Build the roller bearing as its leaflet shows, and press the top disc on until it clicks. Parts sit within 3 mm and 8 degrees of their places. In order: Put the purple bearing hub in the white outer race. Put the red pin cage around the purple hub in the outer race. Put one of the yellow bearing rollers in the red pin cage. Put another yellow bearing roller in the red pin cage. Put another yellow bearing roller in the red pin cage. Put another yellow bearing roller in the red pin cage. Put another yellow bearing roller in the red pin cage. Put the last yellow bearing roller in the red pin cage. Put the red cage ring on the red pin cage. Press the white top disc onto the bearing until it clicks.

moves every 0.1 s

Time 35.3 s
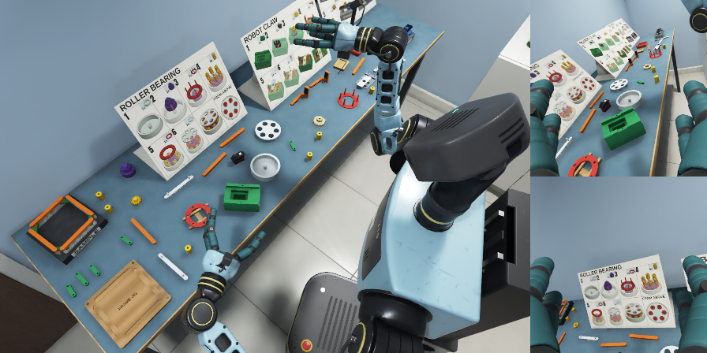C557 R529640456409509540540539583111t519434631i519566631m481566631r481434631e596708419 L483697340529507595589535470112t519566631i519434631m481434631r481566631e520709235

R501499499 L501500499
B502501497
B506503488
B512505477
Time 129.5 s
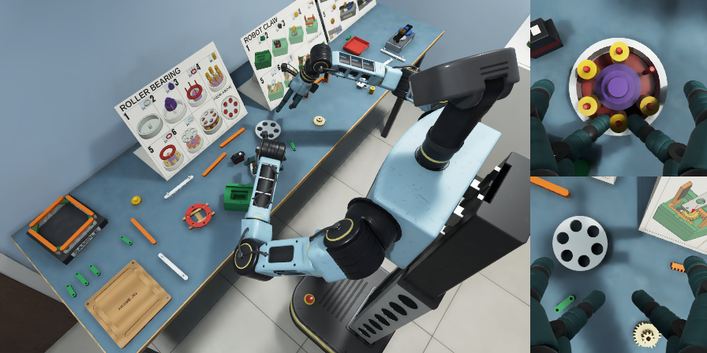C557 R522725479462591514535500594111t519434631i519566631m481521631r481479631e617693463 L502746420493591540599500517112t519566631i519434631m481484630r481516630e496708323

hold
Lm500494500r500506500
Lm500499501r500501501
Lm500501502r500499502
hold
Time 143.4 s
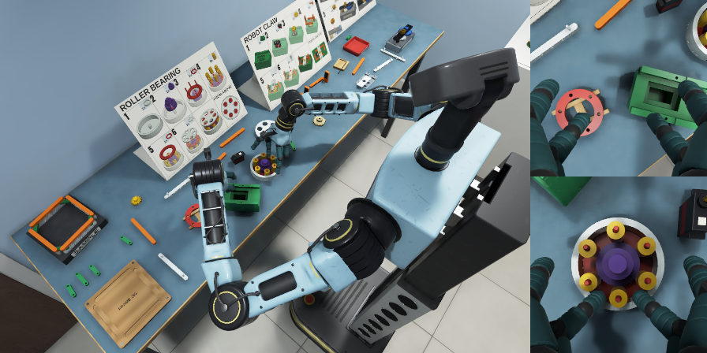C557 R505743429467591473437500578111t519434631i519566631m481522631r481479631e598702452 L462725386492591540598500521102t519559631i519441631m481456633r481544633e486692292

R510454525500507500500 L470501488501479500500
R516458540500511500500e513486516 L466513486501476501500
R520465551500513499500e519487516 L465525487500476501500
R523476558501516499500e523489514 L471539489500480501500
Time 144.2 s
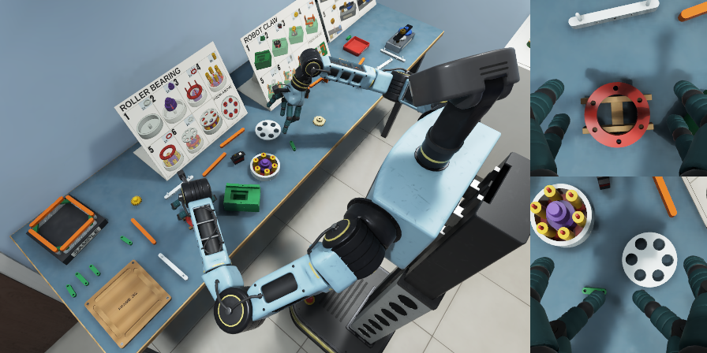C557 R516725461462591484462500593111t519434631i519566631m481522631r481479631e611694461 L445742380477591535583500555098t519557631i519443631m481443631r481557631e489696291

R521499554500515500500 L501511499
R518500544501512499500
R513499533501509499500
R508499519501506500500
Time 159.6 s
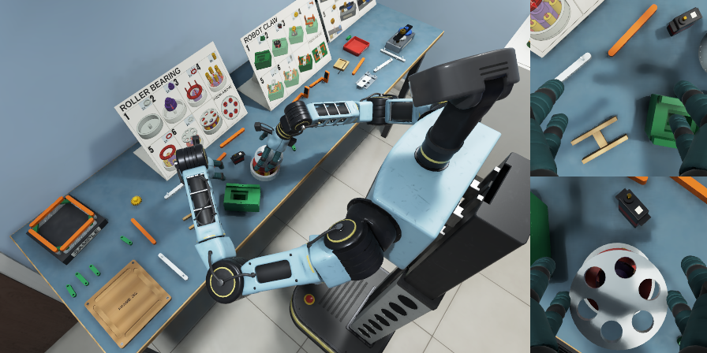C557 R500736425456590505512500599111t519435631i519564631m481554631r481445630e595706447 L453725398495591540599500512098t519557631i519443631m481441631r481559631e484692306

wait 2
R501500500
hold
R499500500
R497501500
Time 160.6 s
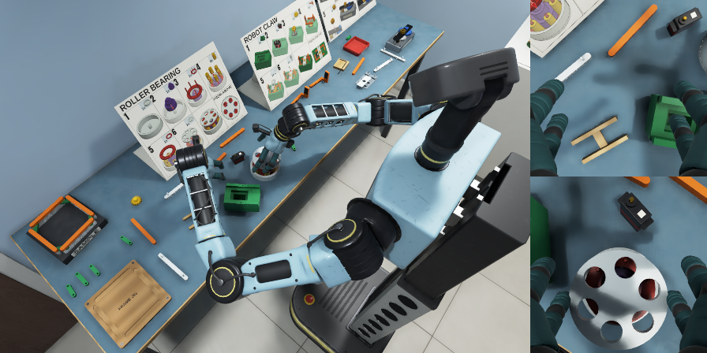C557 R499737425456590506512500599111t519435631i519564631m481554631r481445630e593706446 L453725398495591540599500512098t519557631i519443631m481441631r481559631e484692306

R497503500
R498504500
R500505500
R501506500
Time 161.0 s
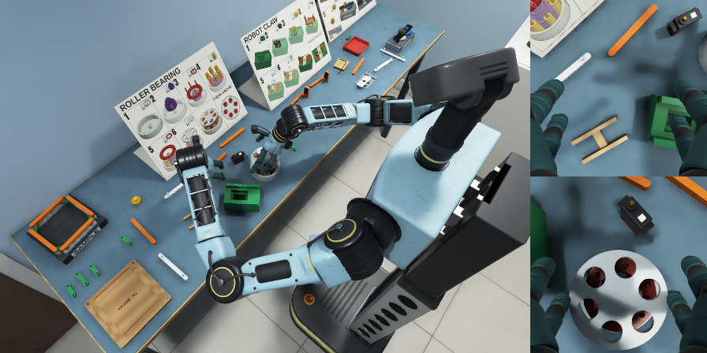C557 R497738425455589506512499599111t519435631i519564631m481554631r481445630e593706445 L453725398495591540599500512098t519557631i519443631m481441631r481559631e484692306

R502506500
R502506500
R501504500
hold
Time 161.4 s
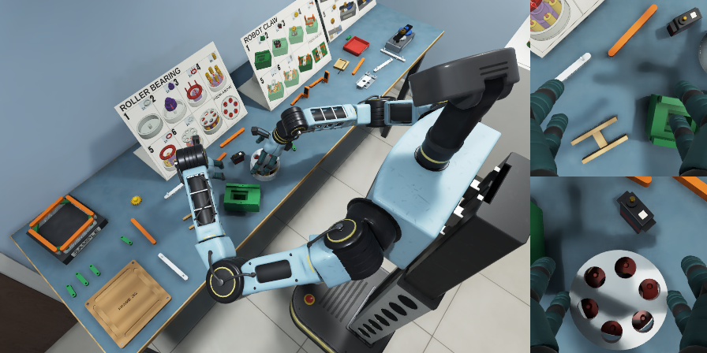C557 R497740425455589506512499599111t519435631i519564631m481554631r481445630e594706445 L453725398495591540599500512098t519557631i519443631m481441631r481559631e484692306

hold
hold
R501501500
hold
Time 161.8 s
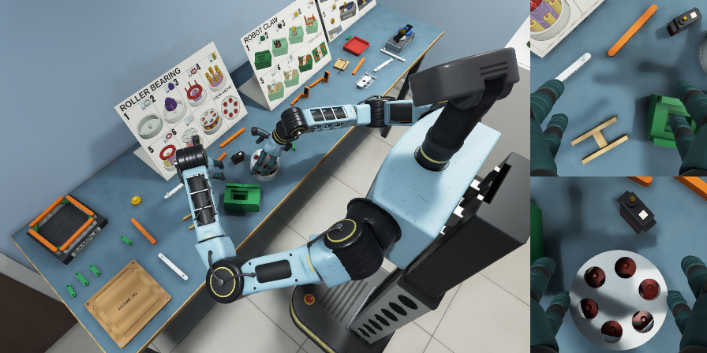C557 R497741425455589506512499599111t519435631i519564631m481554631r481445630e594706445 L453725398495591540599500512098t519557631i519443631m481441631r481559631e484692306

R502502500
R502502500
R501503500
R501503500
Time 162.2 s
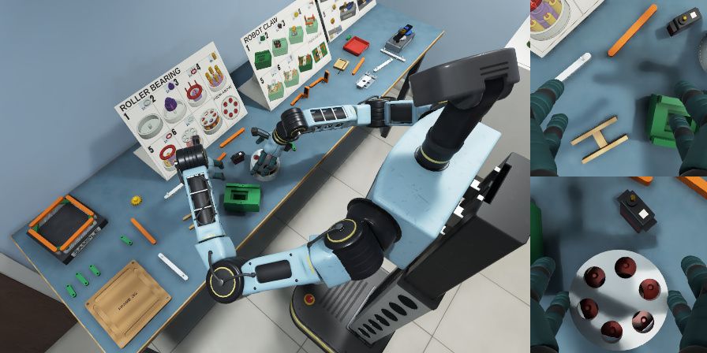C557 R497741425455589506512499599111t519435631i519564631m481555630r481445630e594707445 L453725397495591540599500512098t519557631i519443631m481441631r481559631e484692306

hold
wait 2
Rm500500502r500500502
Rm500497503r500503503
Rm500495503r500505503
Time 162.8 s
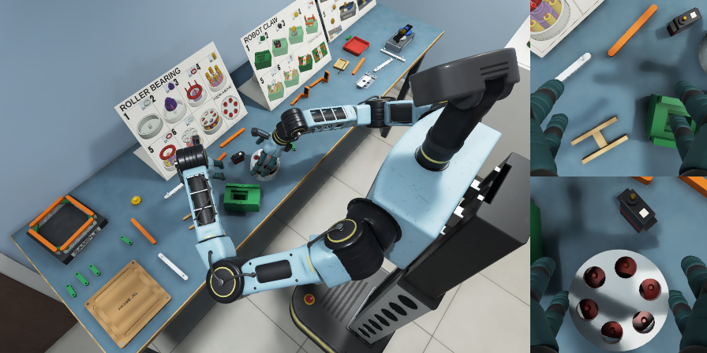C557 R497742425455589506512499599111t519435631i519564631m481556631r481444631e594707445 L453725398495591540599500512098t519557631i519443631m481441631r481559631e484692306

Rm500495503r500504503
Rm500498502r500501502
Rm500501501r500497500
hold
Rm500510496r500490496
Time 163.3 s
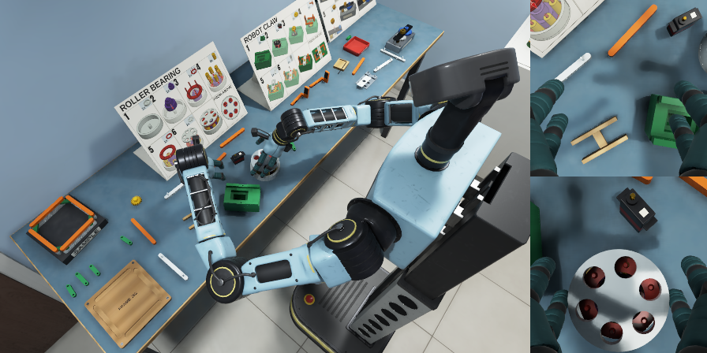C557 R497742425455589506512499599111t519435631i519564631m481557633r481442633e594707445 L453725398495591540599500512098t519557631i519443631m481441631r481559631e484692306

hold
Rm500506498r500495498
Rr500499500
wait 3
R502488500t500498500i500502500m500501500r500499500
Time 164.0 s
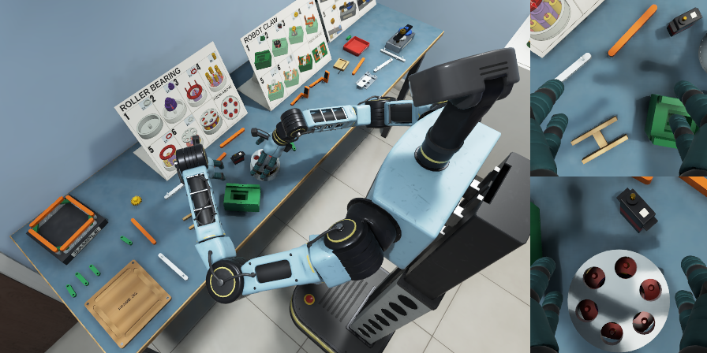C557 R497742425455589506512499599111t519435631i519564631m481565631r481435631e594707445 L453725398495591540599500512098t519557631i519443631m481441631r481559631e484692306

R503476500
R506459501e495491507
R512448503e496488510
R523446507e504488514
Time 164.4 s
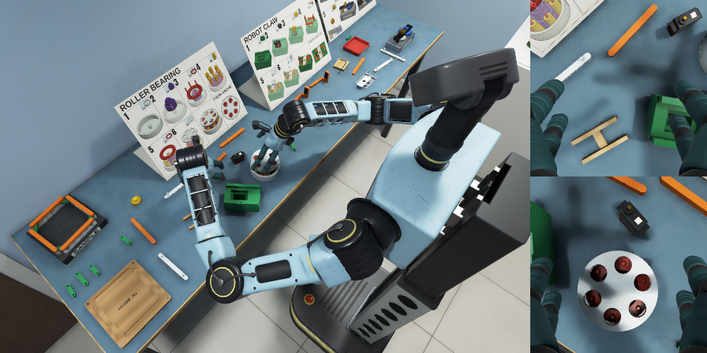C557 R498731426454589506512499599111t519433631i519566631m481566631r481434631e593704447 L453725398495591540599500512098t519557631i519443631m481441631r481559631e484693306

R534451511e514489517
R542464514e525493518
R545478516e532497517
R540489514
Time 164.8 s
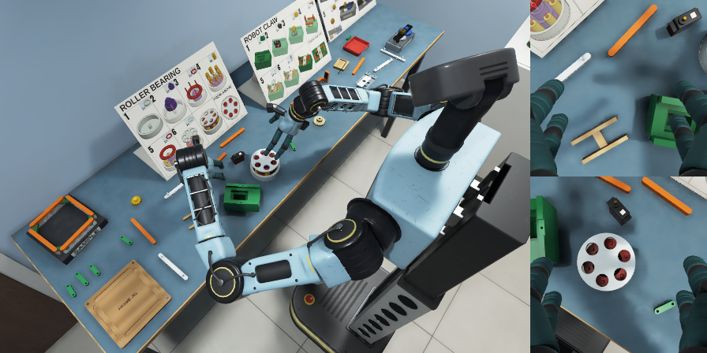C557 R510718430454589506512499599111t519433631i519566631m481566631r481434631e600702453 L453725398495591540599500512098t519557631i519443631m481441631r481559631e484692306

R532495511
R520499506
hold
R504500501
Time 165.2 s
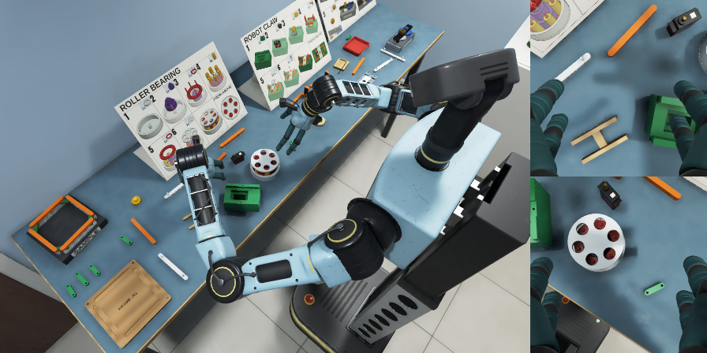C557 R518717433454589506512499599111t519433631i519566631m481566631r481434631e607702455 L453725398495591540599500512098t519557631i519443631m481441631r481559631e484693306

hold
hold
hold
hold
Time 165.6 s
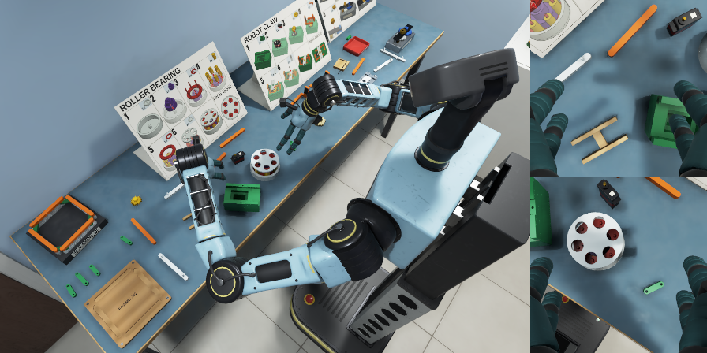C557 R518717433455589506512499599111t519433631i519566631m481566631r481434631e607702455 L453725398495591540599500512098t519557631i519443631m481441631r481559631e484693306

hold
hold
hold
hold
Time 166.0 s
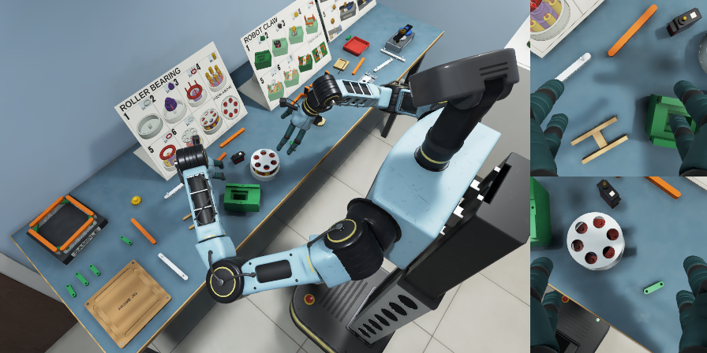C557 R518717433455589506512499599111t519433631i519566631m481566631r481434631e607702455 L453725398495591540599500512098t519557631i519443631m481441631r481559631e484693306

done
